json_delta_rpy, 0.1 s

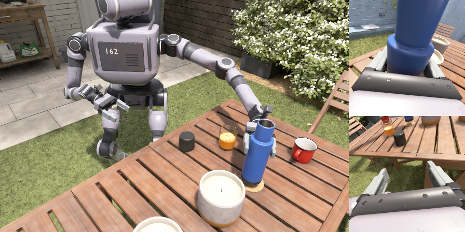R 341 22 804, 36 87 -34, 92 -38 0, 94. L 645 591 879, 98 -17 -9, -17 -99 2, 76. Camera 1278 343 1428, -83 -6 -55, -7 100 1

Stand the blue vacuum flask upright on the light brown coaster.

{"left": {"position": {"x": 0.2, "y": 0.1, "z": -0.4}, "rotation": {"roll": 0.5, "pitch": 0.1, "yaw": 0.0}, "grip": 0.58}}
